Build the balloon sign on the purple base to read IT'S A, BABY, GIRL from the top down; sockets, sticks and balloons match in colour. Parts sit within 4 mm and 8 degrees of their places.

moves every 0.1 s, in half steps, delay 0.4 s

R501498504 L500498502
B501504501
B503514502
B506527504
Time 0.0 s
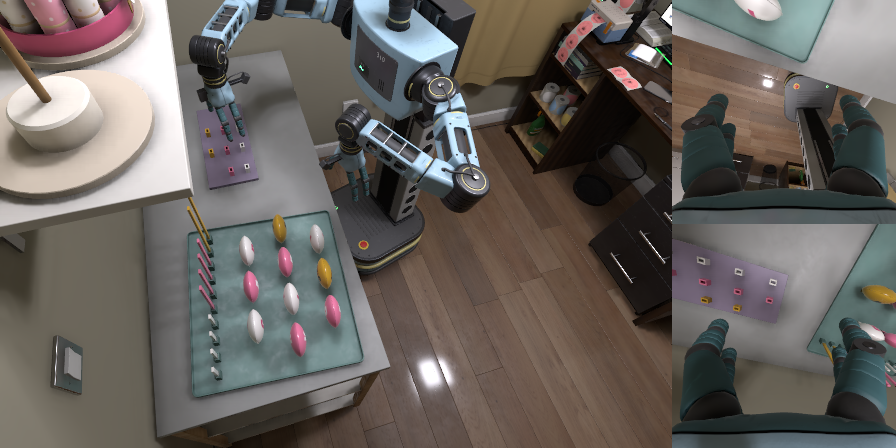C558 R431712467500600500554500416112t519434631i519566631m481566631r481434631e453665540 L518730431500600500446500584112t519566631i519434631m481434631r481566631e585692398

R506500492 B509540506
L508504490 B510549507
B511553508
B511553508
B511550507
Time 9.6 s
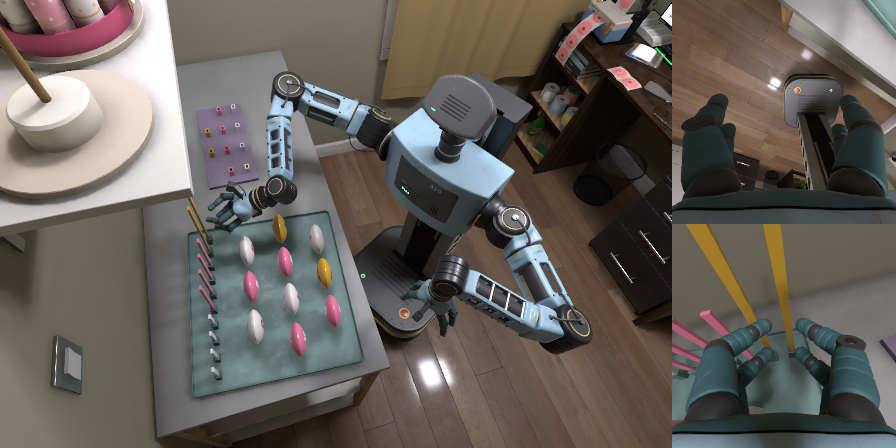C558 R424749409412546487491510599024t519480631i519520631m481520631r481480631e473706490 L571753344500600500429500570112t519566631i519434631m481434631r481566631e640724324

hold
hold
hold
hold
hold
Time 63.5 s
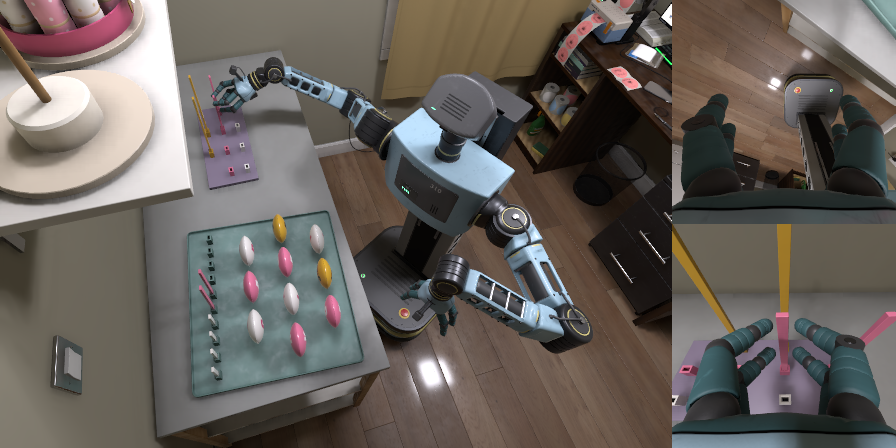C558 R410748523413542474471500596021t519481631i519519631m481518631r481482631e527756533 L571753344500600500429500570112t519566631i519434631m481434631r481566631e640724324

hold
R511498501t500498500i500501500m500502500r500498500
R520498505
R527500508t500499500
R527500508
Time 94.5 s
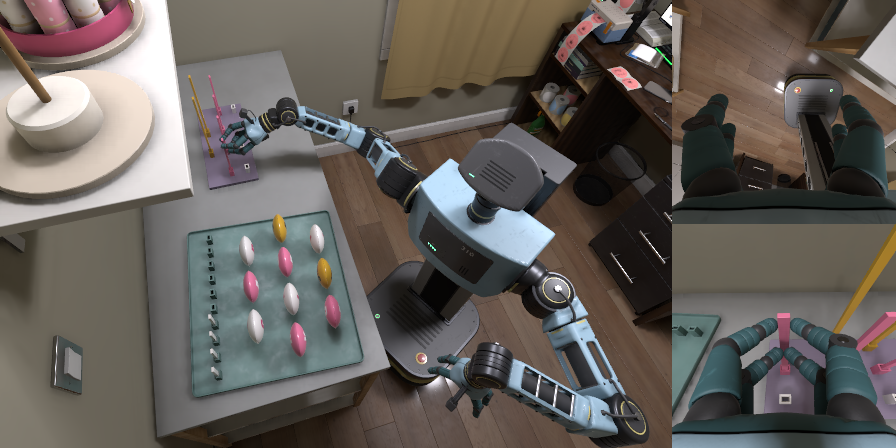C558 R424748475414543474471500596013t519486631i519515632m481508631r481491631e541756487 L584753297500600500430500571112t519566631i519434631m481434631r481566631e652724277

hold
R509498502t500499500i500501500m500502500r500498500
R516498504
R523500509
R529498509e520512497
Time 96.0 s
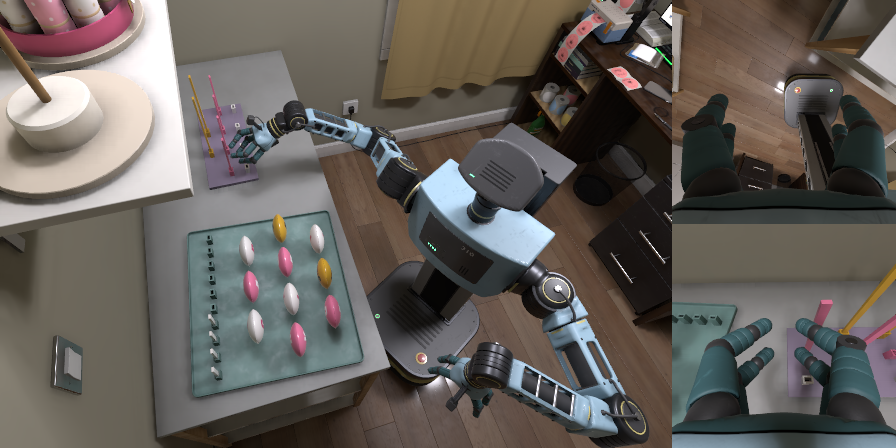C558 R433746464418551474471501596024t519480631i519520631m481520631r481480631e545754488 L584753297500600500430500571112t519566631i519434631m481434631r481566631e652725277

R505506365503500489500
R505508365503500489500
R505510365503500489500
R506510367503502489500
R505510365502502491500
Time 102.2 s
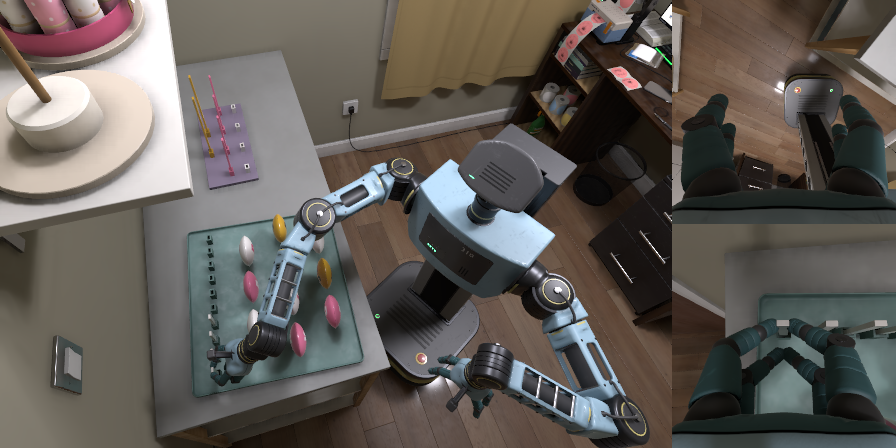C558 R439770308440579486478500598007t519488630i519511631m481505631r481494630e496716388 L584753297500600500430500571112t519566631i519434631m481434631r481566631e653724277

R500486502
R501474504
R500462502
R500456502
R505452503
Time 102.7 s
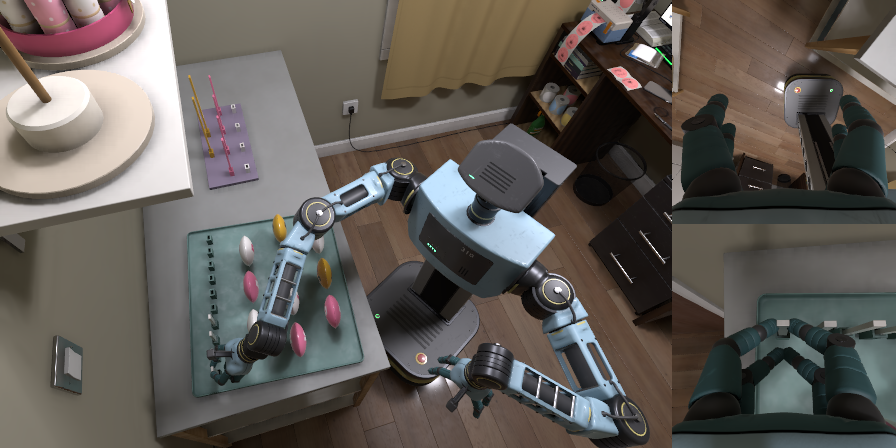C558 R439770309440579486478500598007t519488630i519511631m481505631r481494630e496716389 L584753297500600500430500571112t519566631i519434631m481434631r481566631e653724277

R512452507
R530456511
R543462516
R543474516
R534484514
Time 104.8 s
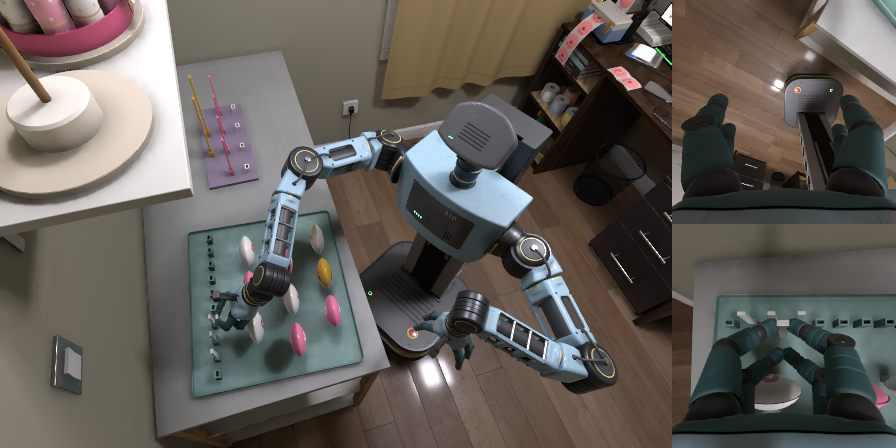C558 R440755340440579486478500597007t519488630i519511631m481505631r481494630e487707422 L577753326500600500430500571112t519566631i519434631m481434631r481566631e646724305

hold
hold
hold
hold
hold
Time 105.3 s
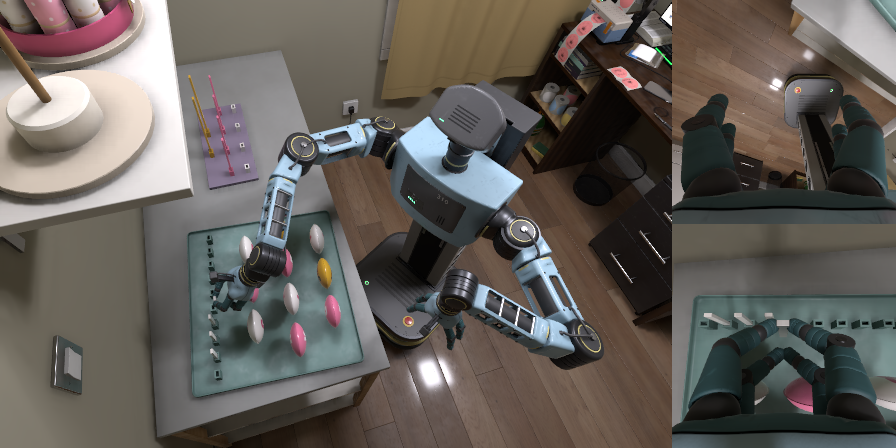C558 R438755349440579486478500597007t519488630i519511631m481505631r481494630e485707432 L574753335500600500429500571112t519566631i519434631m481434631r481566631e643724315

hold
hold
hold
R498498525
R494496549
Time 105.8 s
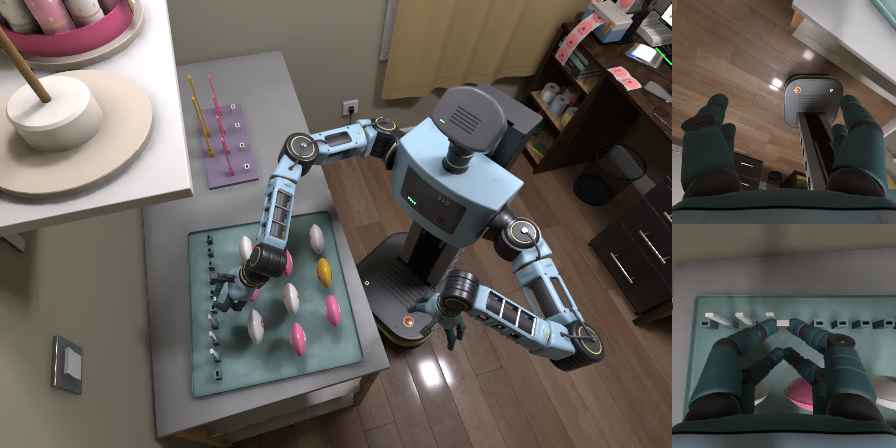C558 R438755349440579486478500597007t519488630i519511631m481505631r481494630e484707432 L574753335500600500429500571112t519566631i519434631m481434631r481566631e643724315

R488494577
R485492595501498498500
R483494612501498498500
R484492624
R486494631
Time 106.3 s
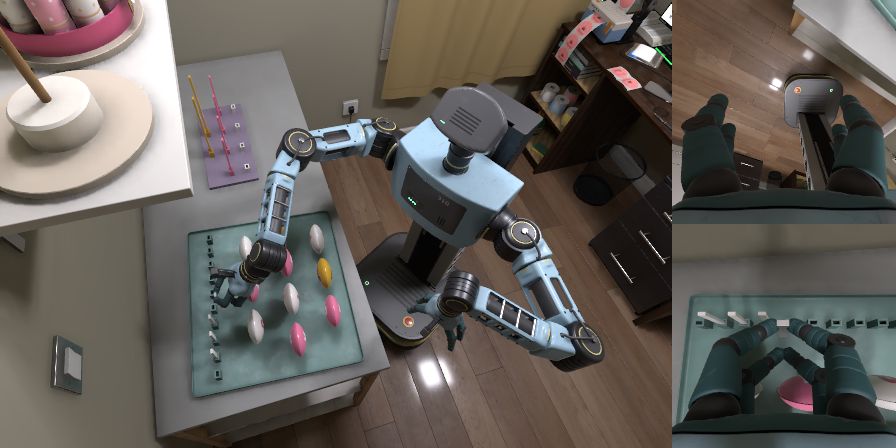C558 R437755353440579486478500597007t519488630i519511631m481505631r481494630e483706435 L575753335500600500429500571112t519566631i519434631m481434631r481566631e643724315

R489494637501498498500
R491494638
R494496640500498500500
R496498639
R498498639
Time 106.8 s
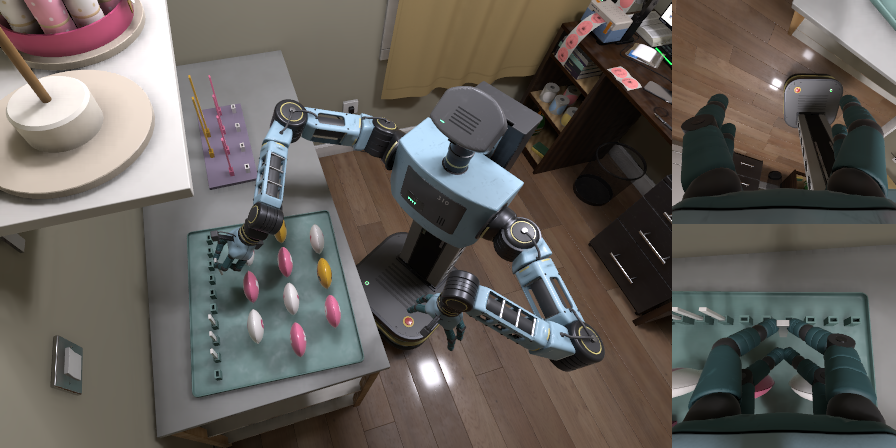C558 R434753379441579485476500597007t519488630i519511631m481505631r481494630e476704460 L574753335500600501429500571112t519566631i519434631m481434631r481566631e643724315

R500498638501498498500
R502500640
R504500639
R506502639502500500500
R506502639e581578585
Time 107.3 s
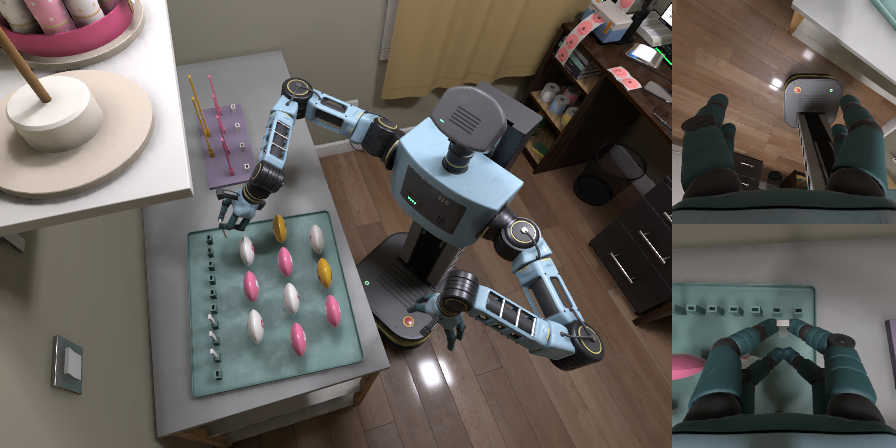C558 R433753409441579484475501597007t519488630i519511631m481505631r481494630e479711490 L574753335500600500429500571112t519566631i519434631m481434631r481566631e643724315

R504502639e586582573
R504502637502500500500e589580560
R502504638e590572547
R498504639502498500500e587562536
R494504640e581552527
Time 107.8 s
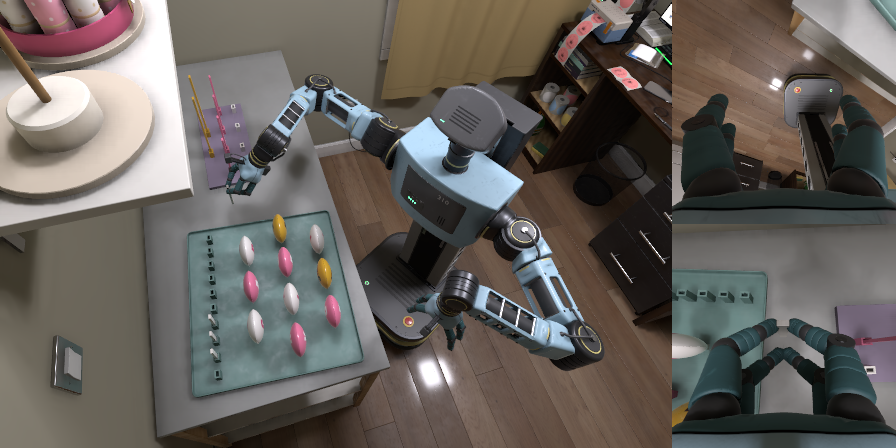C558 R434753439441579483473501596007t519488630i519511631m481505631r481494630e495727514 L574753335500600500429500571112t519566631i519434631m481434631r481566631e643725315

R490504639e571542519
R483504638e559532512
R479504637e545522507
R475504638e532516504
R473504637e519508503
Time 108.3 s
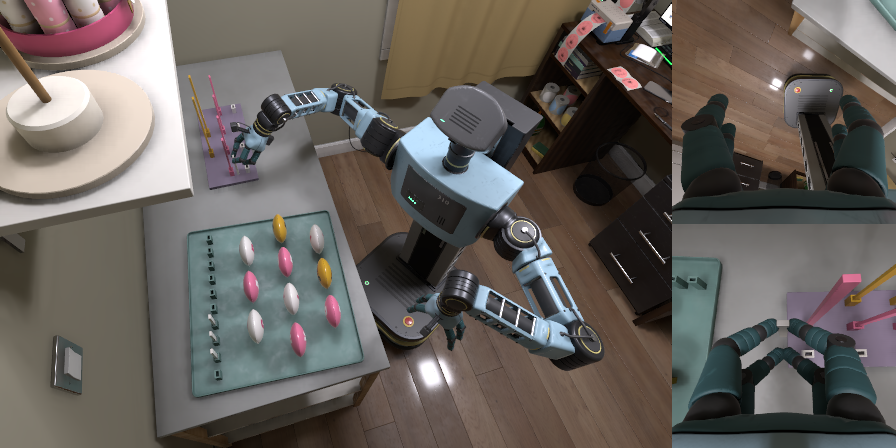C558 R433754469442579482472501596007t519488630i519511631m481505631r481494630e515743525 L574753335500600500429500571112t519566631i519434631m481434631r481566631e643725315

R468504636e509502502
R468504636e498496500
R468506636500500502500e490490501
R468506634e482484501
R468506634e473480499
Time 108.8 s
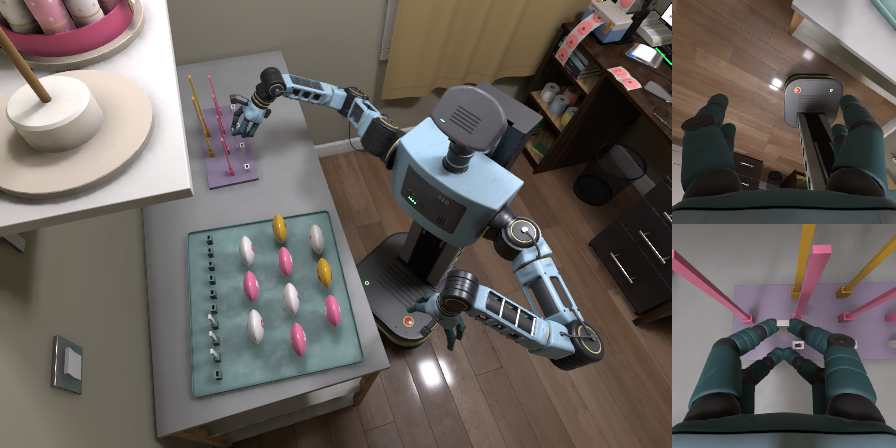C558 R428755499442580482472501596007t519488630i519511631m481505631r481494630e524748527 L574753335500600500429500571112t519566631i519434631m481434631r481566631e643725315

R470506627e467474498
R473506620e462470495
R477506605e461468493
R481504589503502503500
R487502563
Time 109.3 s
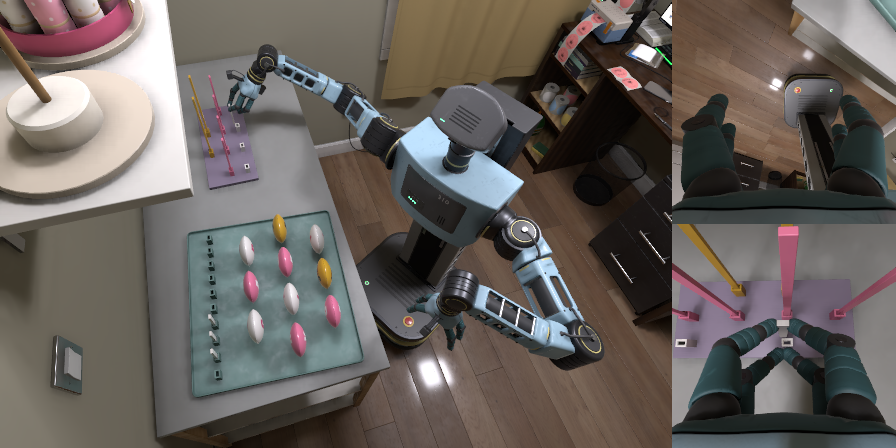C558 R421757529442579481471502596007t519488630i519511631m481505631r481494630e522746527 L574753335500600500429500571112t519566631i519434631m481434631r481566631e643725315

R491500539502500501500
hold
hold
hold
hold
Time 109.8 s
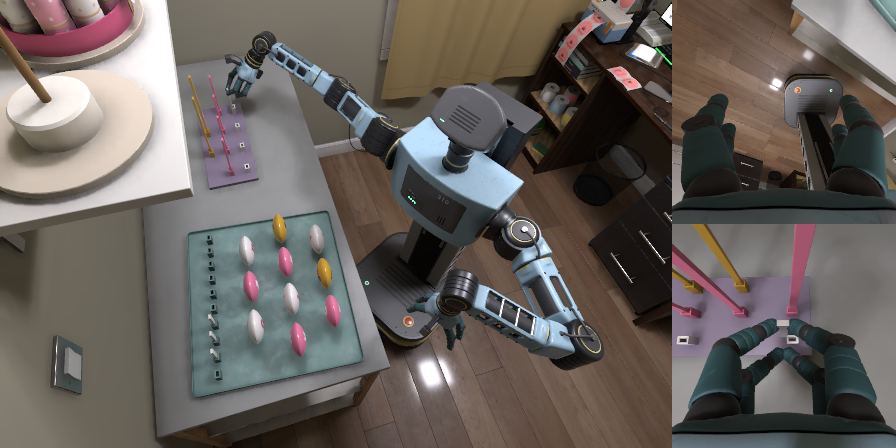C558 R416758549441579481471501596007t519488630i519511631m481505631r481494630e514739525 L574753335500600500429500571112t519566631i519434631m481434631r481566631e643725315

R502498501
hold
hold
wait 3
R506504507
R509510512500502502500
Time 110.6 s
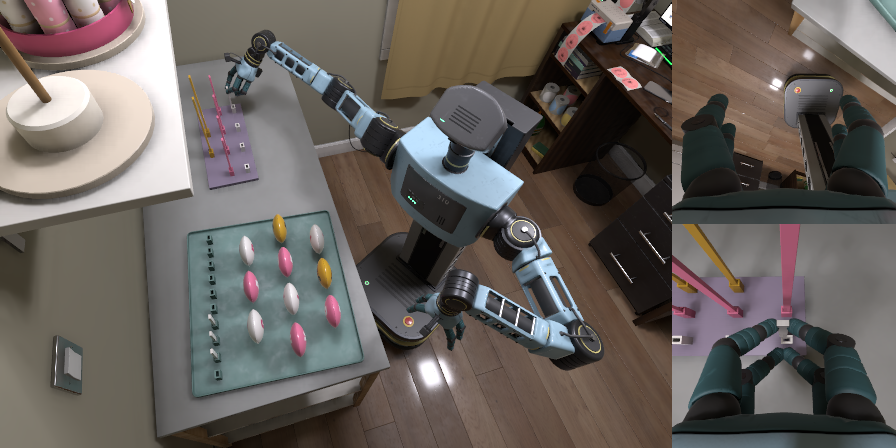C558 R416758550441579482471500596007t519488630i519511631m481505631r481494630e512738525 L574753335500600500429500571112t519566631i519434631m481434631r481566631e643725315

R509508512
R506504507
hold
hold
hold
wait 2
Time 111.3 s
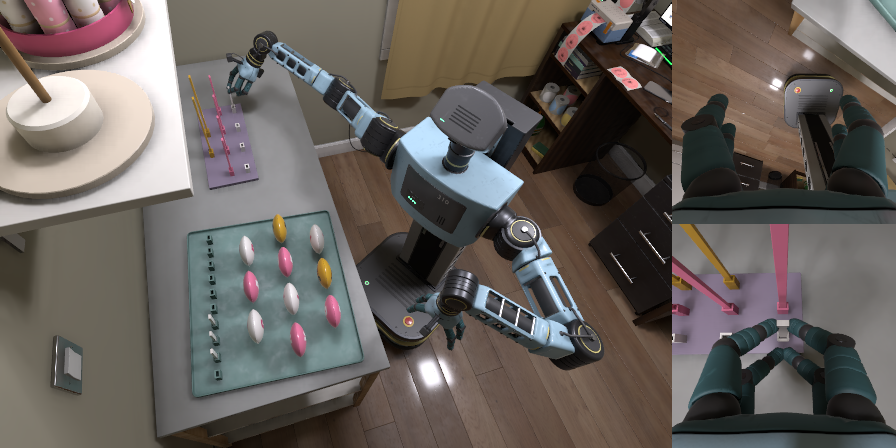C558 R417760552441579483472500596007t519488630i519511631m481505631r481494630e513738525 L574753335500600500429500571112t519566631i519434631m481434631r481566631e643725315

R504496499
R503496497
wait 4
R502502501
R502506501
R502510501
R502512500
R504512499
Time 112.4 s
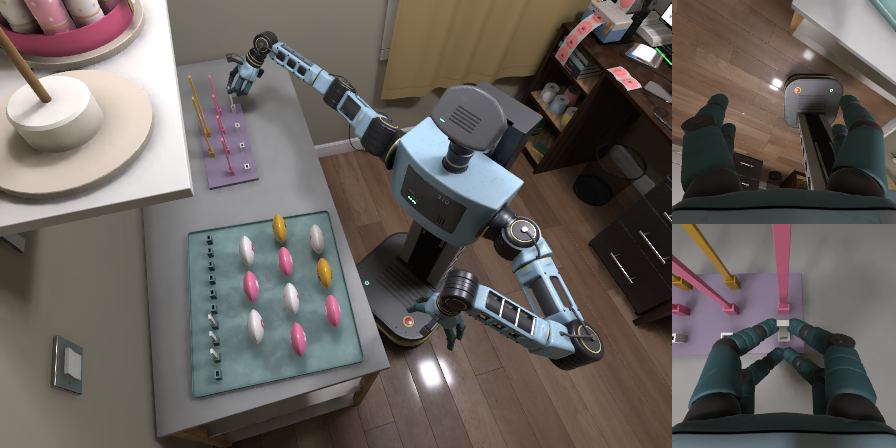C558 R417760552441579483472500596007t519488630i519511631m481505631r481494630e513739525 L574753335500600500429500571112t519566631i519434631m481434631r481566631e643725315

R504512499
R504512499
R504512499
R503512497
R501510498
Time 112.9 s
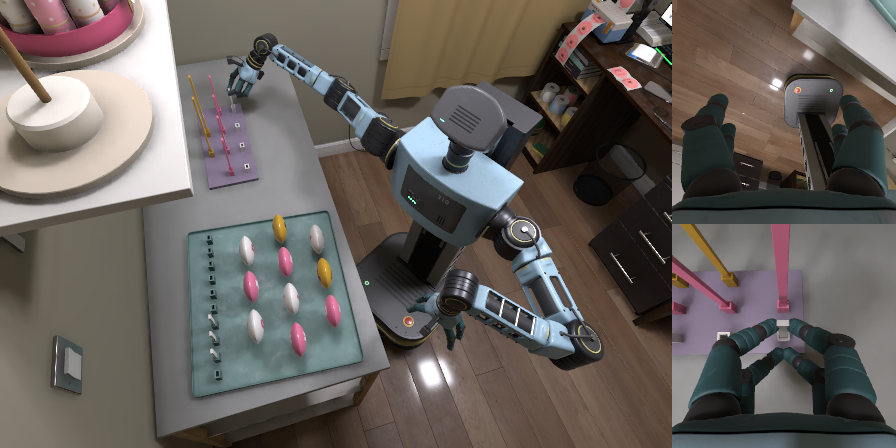C558 R417762552441579483472500596007t519488630i519511631m481505631r481494630e514739525 L574753335500600500429500571112t519566631i519434631m481434631r481566631e643725315

R502510500
R502512500
R504512499t500507498i500488495m500489495r500510495
Rt500502500i500497499m500497499r500502499
Rt500498500i500502500m500502500r500499500
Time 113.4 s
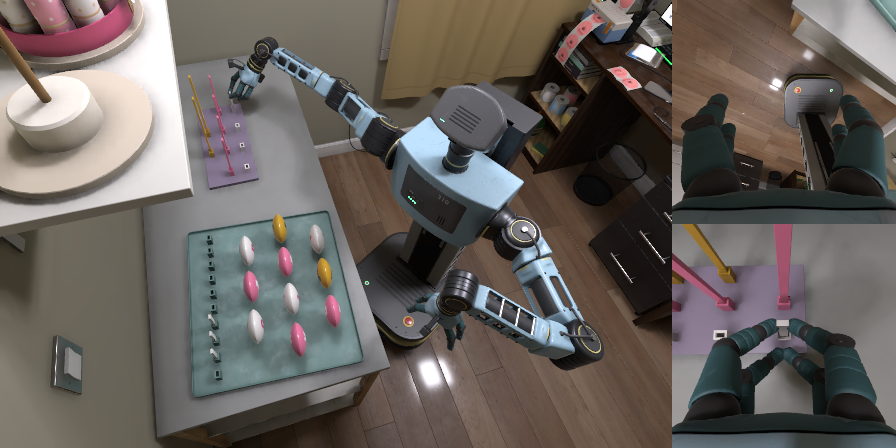C558 R417765551441579483472500596007t519488630i519511631m481505631r481494630e515741526 L574753335500600500429500571112t519566631i519434631m481434631r481566631e643725315

Rt500497500i500504500m500504500r500497500
Rt500493500i500506500m500509500r500492500
Rt500493500i500507500m500511500r500491500
Rt500497500i500505500r500492500
Ri500502500m500506500r500495500
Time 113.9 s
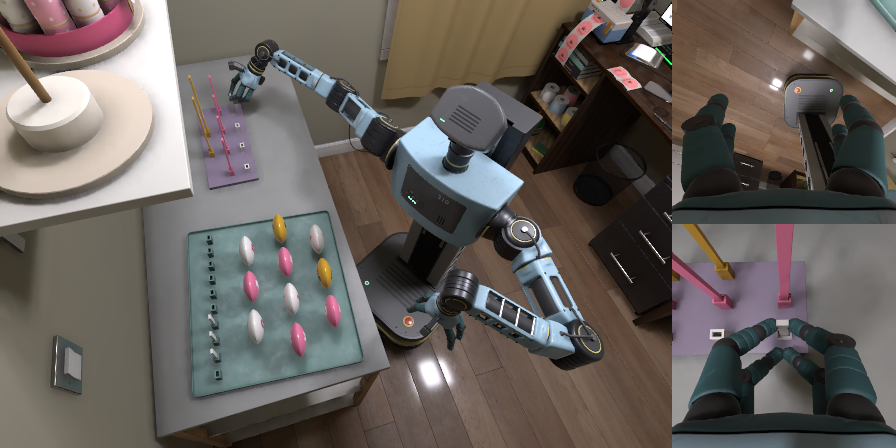C558 R417767551441579483472500596009t519487631i519512631m481506631r481492631e515741526 L574753335500600500429500571112t519566631i519434631m481434631r481566631e643725315

hold
hold
Rm500501500
hold
hold
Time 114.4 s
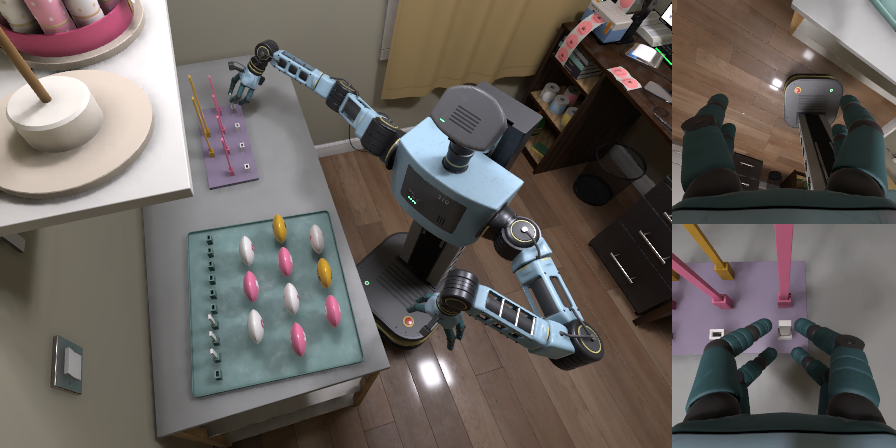C558 R417768551441579483472500596022t519480631i519519631m481517631r481483631e515741526 L574753335500600500429500571112t519566631i519434631m481434631r481566631e643725315

R502472500t500499500i500502500m500502500r500498500e491494498
R502450500e485488498
R502436501
R502440501
R505448486502500500500
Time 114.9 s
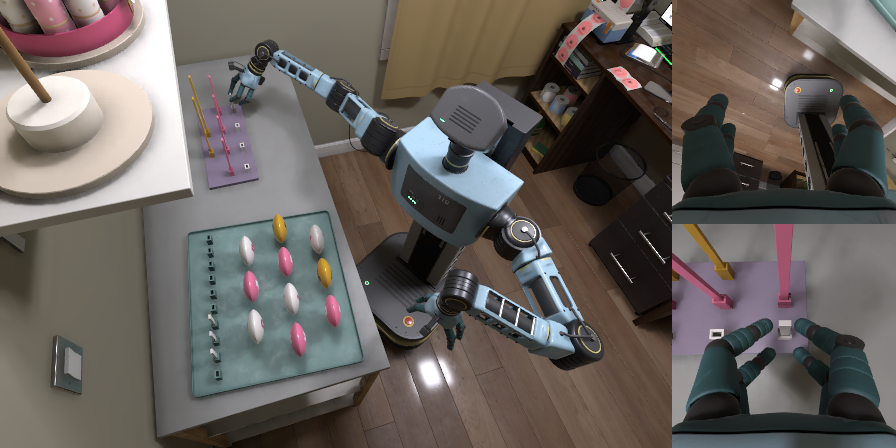C558 R417768551441579483472500596021t519481631i519519631m481518631r481482631e515741526 L574753335500600500429500571112t519566631i519434631m481434631r481566631e643725315

R509456463501500498500
R516464426
R524470397499498496500e529524507
R529480377499498496500e530530505
R531486368499500494500e528526503
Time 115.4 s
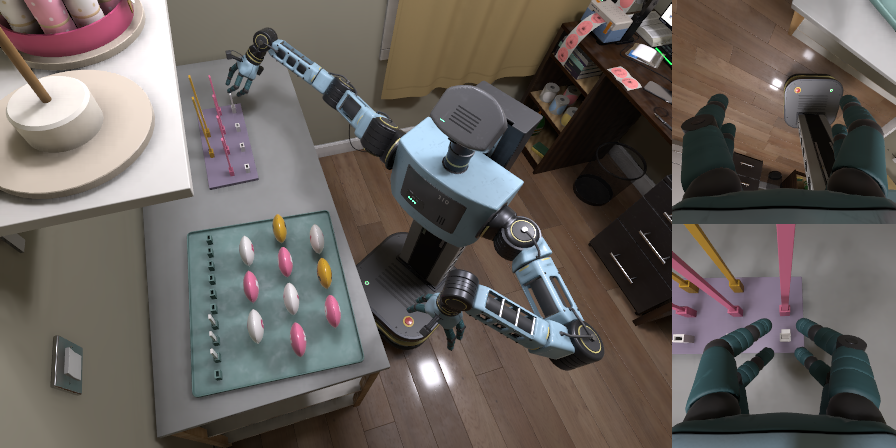C558 R417755550441579483472500596024t519480631i519520631m481520631r481480631e513738525 L574753335500600500429500571112t519566631i519434631m481434631r481566631e643725315

R532492366e523520502
R534496366499500494500e517514502
R536498365499500496500e510510499
R536500365501500496500e502504500
R536500363e493498498
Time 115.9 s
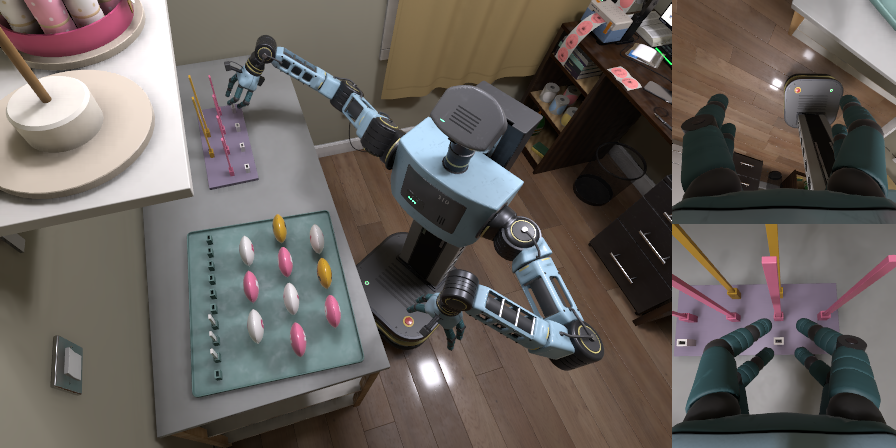C558 R422750527443581484472500596024t519480631i519520631m481520631r481480631e519742527 L574753335500600500429500571112t519566631i519434631m481434631r481566631e643725315

R534502364499500496500e483492496
R532502364e474486494
R530504365499502496500e463478493
R526504364e449472486
R519504363e437464479
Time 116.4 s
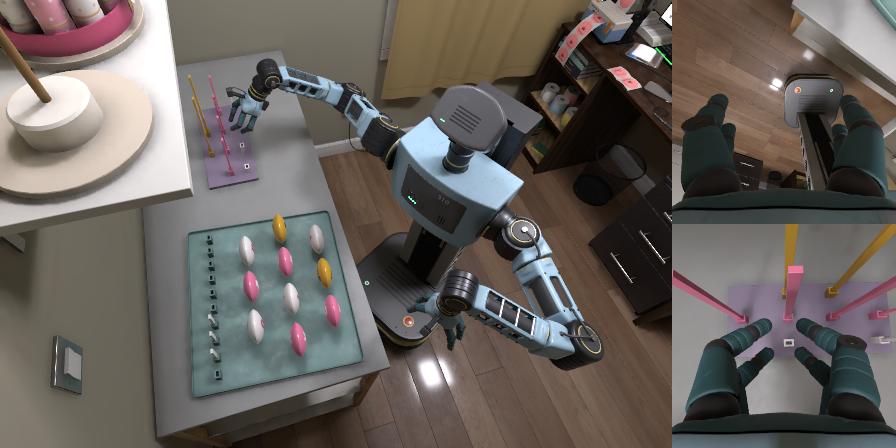C558 R429750497445582486473499596024t519480631i519520631m481520631r481480631e521744527 L574753335500600500429500571112t519566631i519434631m481434631r481566631e643725315

R511504363e429456472
R507504362498500500500e423448464
R502504361e415442449
R498504362
R496504363498500500500
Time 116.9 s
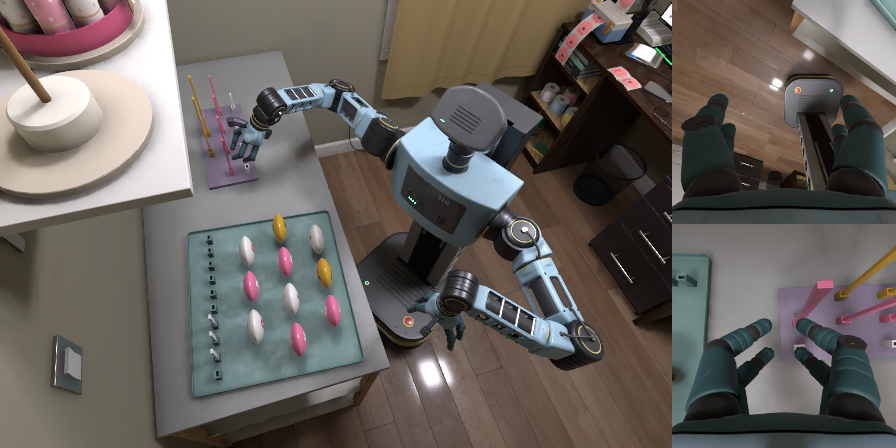C558 R433751467446583487475499597024t519480631i519520631m481520631r481480631e512739525 L574753335500600500429500571112t519566631i519434631m481434631r481566631e643725315

R496506363
R496506363499500502500
R496506363499502502500
R496506361
R498508360499502502500
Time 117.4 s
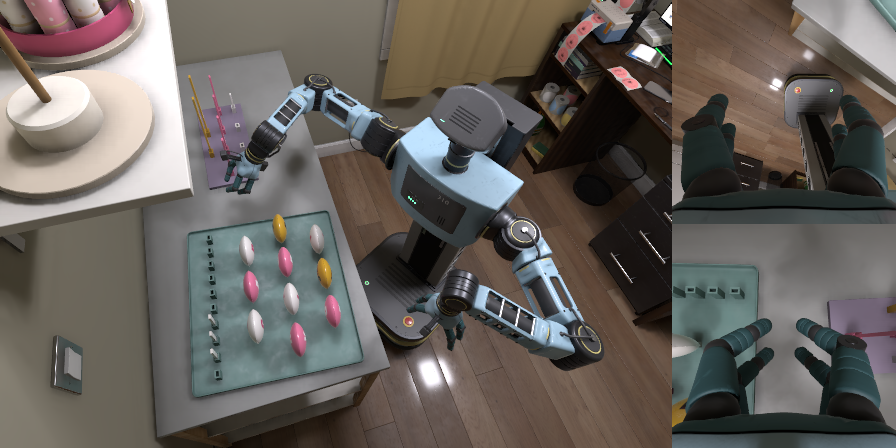C558 R433752437446583487476499597024t519480631i519520631m481520631r481480631e494726514 L574753335500600500429500571112t519566631i519434631m481434631r481566631e643724315

R500508362497500505500
R501510364e474466372
R503510363497500505500e485472366
R503512363
R507514362497500505500
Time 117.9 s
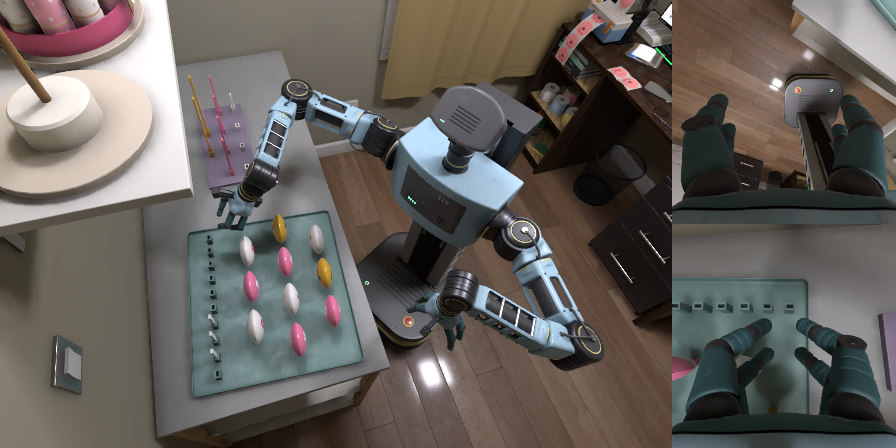C558 R431754406445583489477499597024t519480631i519520631m481520631r481480631e479712490 L574753335500600500429500571112t519566631i519434631m481434631r481566631e643724315

R507516362497500505500
R509516364497500505500
R510518366497500505500
R511518371495500505500
R511518382495500505500
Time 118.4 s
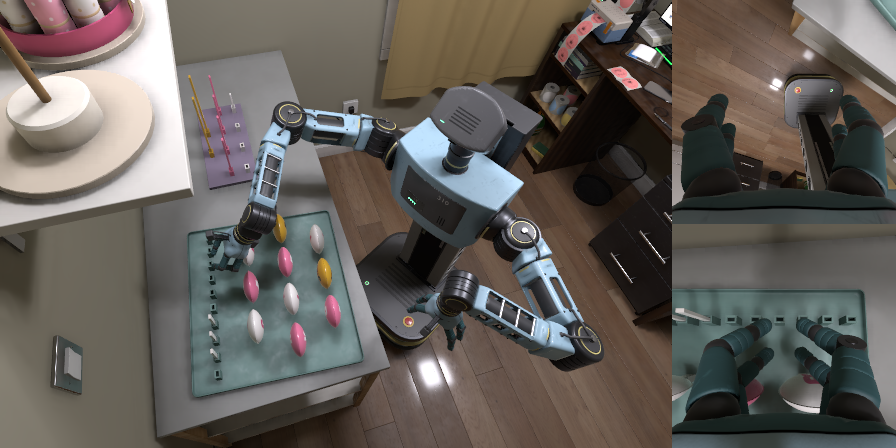C558 R431758376443581488478499598024t519480631i519520631m481520631r481480631e476707461 L574753335500600500429500571112t519566631i519434631m481434631r481566631e643725315

R509514411
R506510443497500505500
R501504473
hold
hold
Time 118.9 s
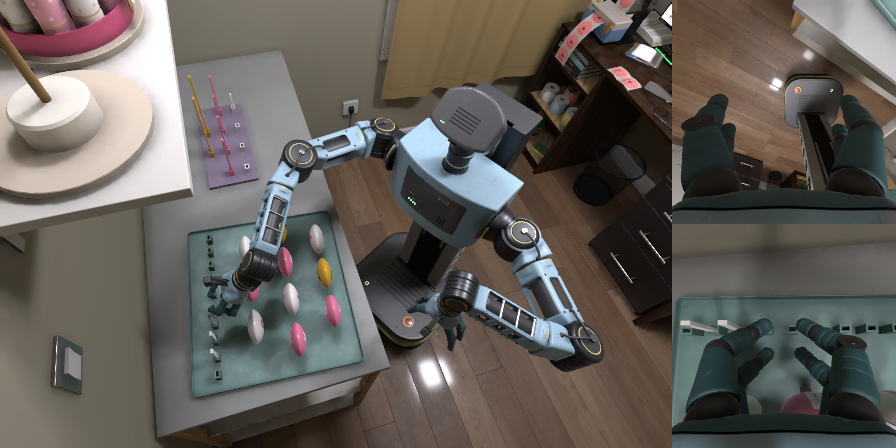C558 R433762347441580488479499598024t519480631i519520631m481520631r481480631e484712431 L574753335500600500429500571112t519566631i519434631m481434631r481566631e643725315

hold
hold
hold
hold
hold
hold
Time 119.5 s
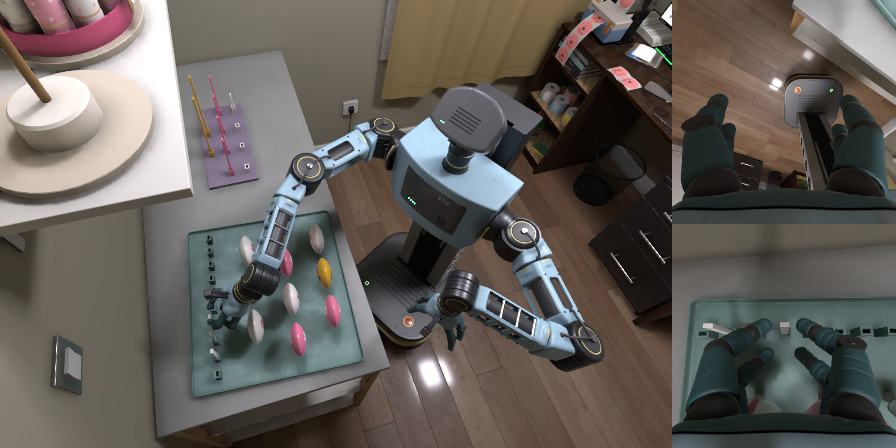C558 R433763342440579487479500598024t519480631i519520631m481520631r481480631e489715422 L575753335500600500429500571112t519566631i519434631m481434631r481566631e643725315

R500500506
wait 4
R499514502
R497528503500498500500m500499500
R494536501t500503499i500494498m500494498r500505499
R494532501t500502500i500498500m500498500r500502500
R497522503t500503499i500494498m500494498r500505498
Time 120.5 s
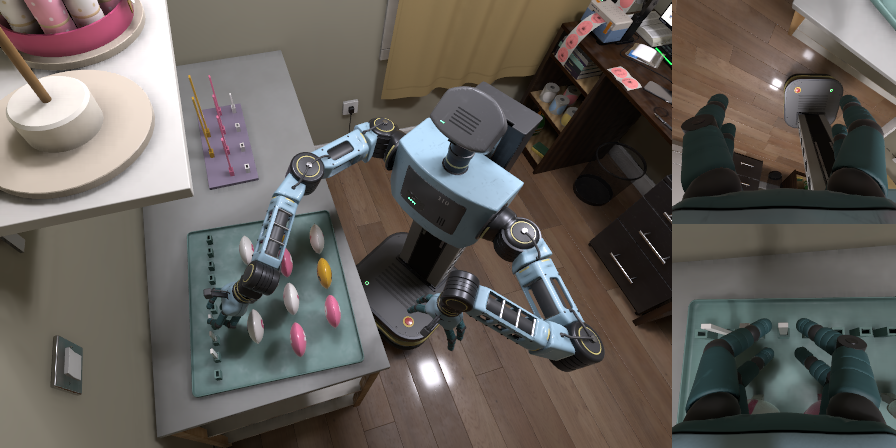C558 R433763342440579487479500598024t519480631i519520631m481520631r481480631e489715423 L574753335500600500429500571112t519566631i519434631m481434631r481566631e643725315

Rt500499501i500502501m500501501r500499501
Rt500503499i500494498m500494498r500506498
R501498504500500498500t500503501i500498501m500498501r500502501
Ri500497501m500497501r500503501
Rt500503501i500498501m500498501
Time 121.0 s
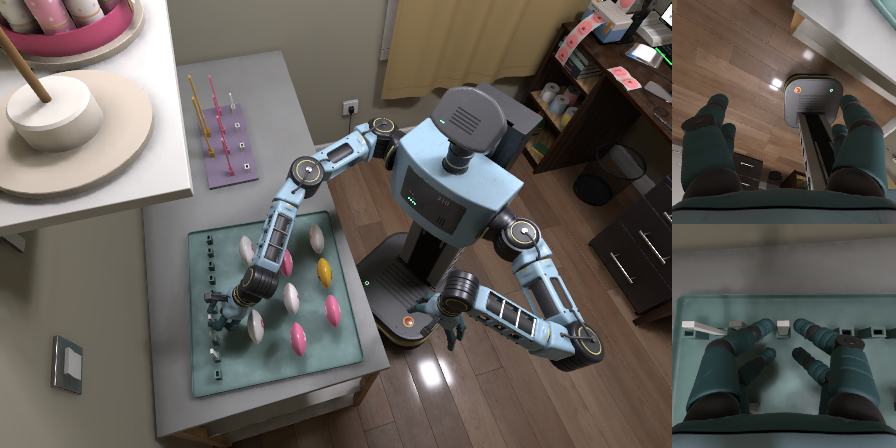C558 R432770342440579487478500598019t519482630i519517630m481517630r481483630e489718422 L574753335500600500429500571112t519566631i519434631m481434631r481566631e643725315

Rt500504500i500497501m500497501r500503501
Rt500505500i500496500m500495500r500504500
Rt500503500i500498500r500505500
Rt500499500i500501500m500495500r500505500
Rm500495500r500505500
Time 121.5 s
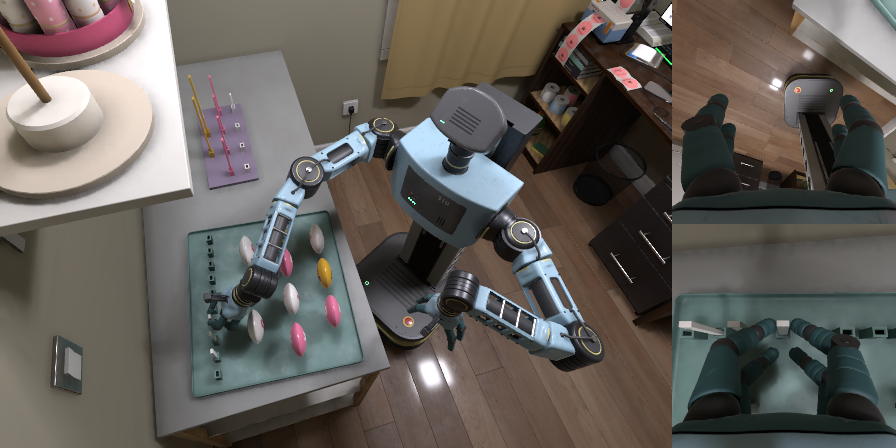C558 R432770342440579487478500598012t519485631i519514631m481513631r481486631e489718422 L574753335500600500429500571112t519566631i519434631m481434631r481566631e643725315

Rm500495500r500505500
Rt500505498i500494498m500497498r500503498
Rt500509497i500487495m500491495r500509495
Rt500513495i500481492m500485491r500515491
Rt500512495i500481491m500484491r500516491
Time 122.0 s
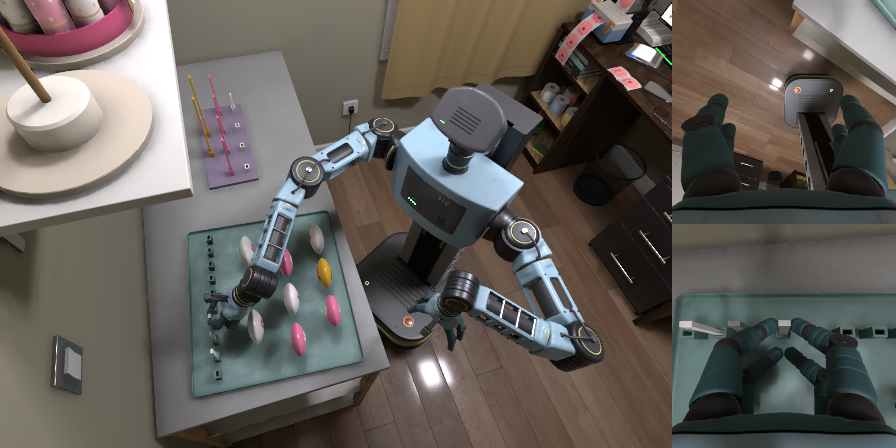C558 R432770342440579487478500598011t519487631i519514632m481507631r481492631e489718422 L575753335500600500429500571112t519566631i519434631m481434631r481566631e643725315

Rr500515492
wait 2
R501486504
R501474504
R500460502
R500456500
R501456506
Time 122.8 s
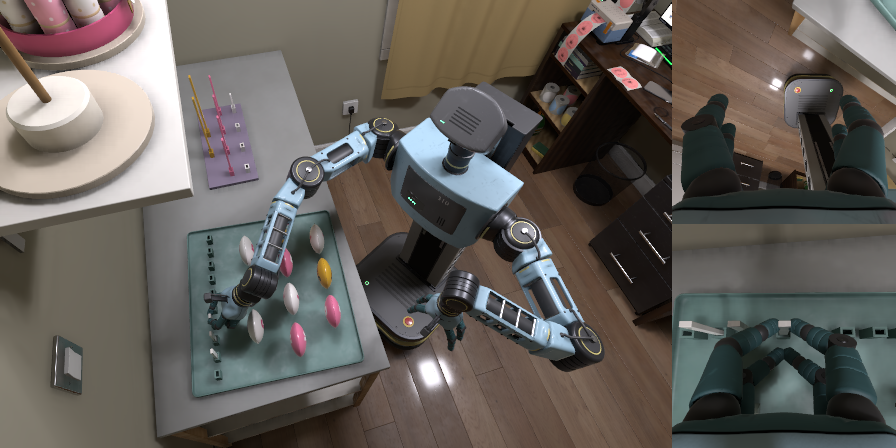C558 R432770342440579487478500598007t519489631i519512631m481505630r481494630e489718422 L574753335500600500429500571112t519566631i519434631m481434631r481566631e643725315

R502458516
R500462541
R498468566500498500500
R497474596
R498478614
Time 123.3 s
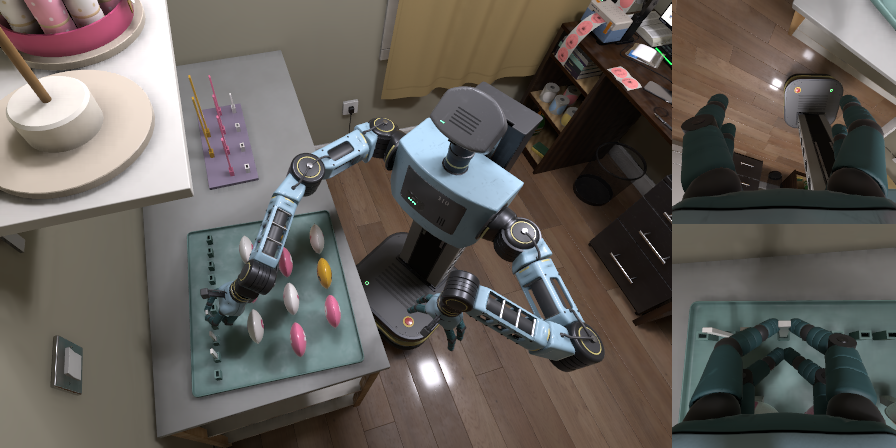C558 R432762342441579487478500598007t519489631i519512631m481505630r481494630e489715422 L575753335500600500429500571112t519566631i519434631m481434631r481566631e643725315

R499484628500498498500
R501486636500496498500e467484638
R502490640501496498500e479490639
R503492642501496498500
R504496639
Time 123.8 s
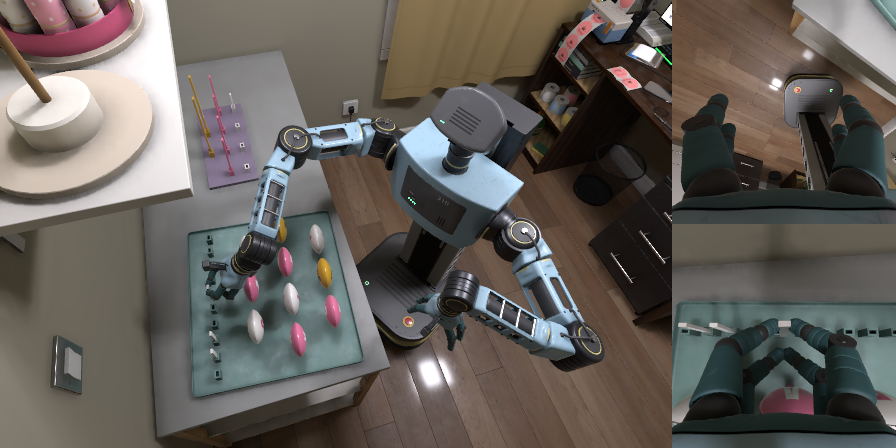C558 R432755359440579486477500597007t519489631i519512631m481505630r481494630e480708440 L574753335500600501429500571112t519566631i519434631m481434631r481566631e643725315

R504498639502498500500
R506498639502498500500
R507498641
R507500641501498498500
R504500639
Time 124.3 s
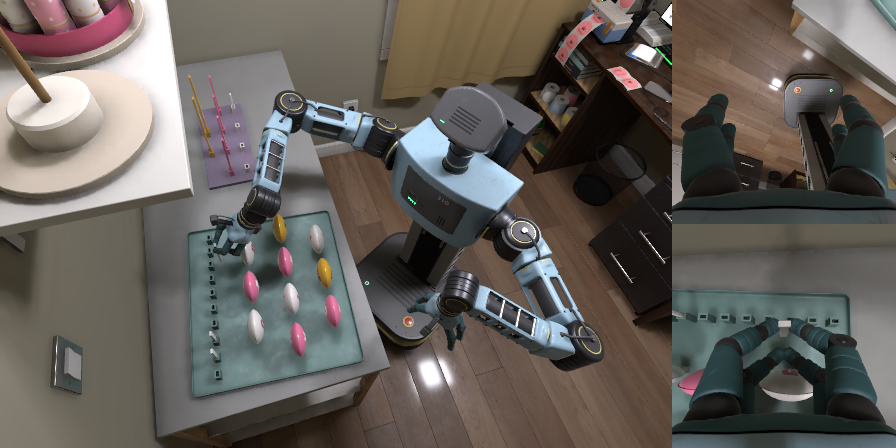C558 R432753390441579483474501596007t519489631i519512631m481505630r481494630e476707472 L574753335500600501429500571112t519566631i519434631m481434631r481566631e643725315

R504500639502498500500
R504502639502498500500
R504502639
R504502639e590572578
R502502638e590572562
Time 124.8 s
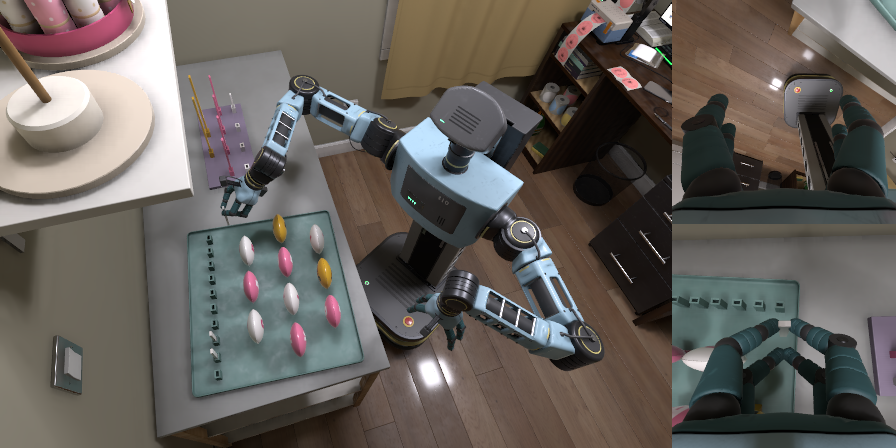C558 R433753420441579482472501596007t519489631i519512631m481505630r481494630e484717501 L574753335500600500429500571112t519566631i519434631m481434631r481566631e643725315

R500504638501500498500
R496506639
R494506640e584550530
R490506639e573544521
R485506638e564536515
